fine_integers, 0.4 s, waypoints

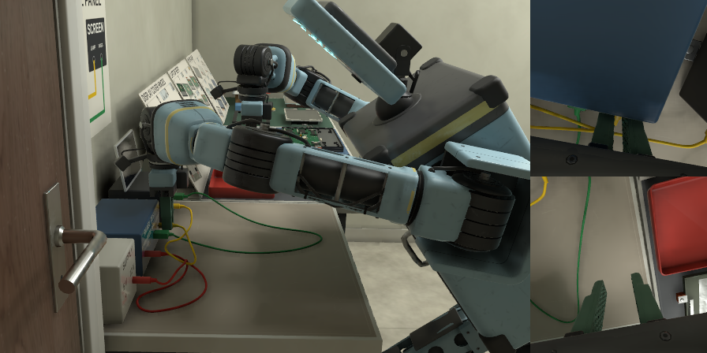R 423 -258 949, 0 0 -100, -1 -100 0, 32. L 592 -58 844, -2 2 -100, 0 -100 -2, 11. Base. Camera 414 1058 1289, -2 -96 -29, -100 1 2
42291,-25751,94945,-31412,92,-78,3155,59153,-5785,84364,-31236,-12,353,1055,0,0,0

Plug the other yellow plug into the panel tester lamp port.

42432,-25783,94870,-31408,92,-52,3155,60366,-5780,84265,-31270,-24,144,0,14,-2,0
